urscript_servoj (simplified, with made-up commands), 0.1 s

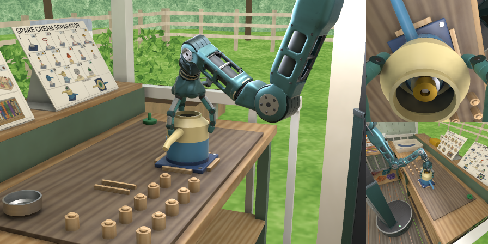R joints 46 12 110 -22 -88 -150, 333 -318 125, 0 0 -100, -14 99 0, 118, tips 0 -70 153, 56 33 152, -59 34 153. Torso joints 778. Base. Camera 546 991 491, -14 -96 -26, -99 15 0
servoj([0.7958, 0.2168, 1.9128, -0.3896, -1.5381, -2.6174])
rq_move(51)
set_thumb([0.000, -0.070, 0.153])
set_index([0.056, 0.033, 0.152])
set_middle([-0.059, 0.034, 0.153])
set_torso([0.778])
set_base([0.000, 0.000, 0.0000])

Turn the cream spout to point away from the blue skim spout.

servoj([0.7956, 0.2173, 1.9106, -0.3900, -1.5393, -2.6173])
rq_move(39)
set_thumb([0.000, -0.074, 0.153])
set_index([0.060, 0.034, 0.153])
set_middle([-0.062, 0.036, 0.153])
